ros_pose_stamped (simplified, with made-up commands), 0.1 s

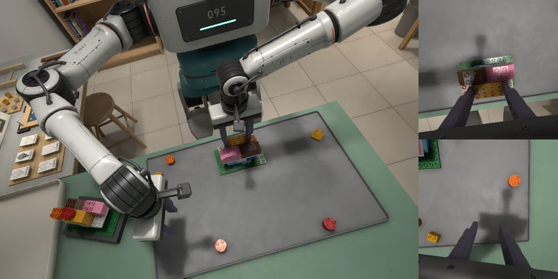R 559 -256 882, 0 0 -100, 98 -19 0, 47. L 366 -20 877, 0 0 -100, 0 -100 0, 62. Base. Camera 718 -96 1470, -54 -1 -84, 21 97 -15
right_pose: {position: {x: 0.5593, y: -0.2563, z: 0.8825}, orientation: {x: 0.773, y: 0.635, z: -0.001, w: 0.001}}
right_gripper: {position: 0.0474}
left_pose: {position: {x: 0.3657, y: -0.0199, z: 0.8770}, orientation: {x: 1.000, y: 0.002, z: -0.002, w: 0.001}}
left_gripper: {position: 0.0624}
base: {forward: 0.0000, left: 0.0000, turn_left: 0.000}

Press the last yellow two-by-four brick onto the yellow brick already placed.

right_pose: {position: {x: 0.5594, y: -0.2563, z: 0.8822}, orientation: {x: 0.772, y: 0.635, z: -0.001, w: 0.000}}
left_pose: {position: {x: 0.3653, y: -0.0196, z: 0.8650}, orientation: {x: 1.000, y: 0.002, z: 0.001, w: -0.002}}
left_gripper: {position: 0.0526}
base: {forward: -0.0001, left: 0.0000, turn_left: 0.000}
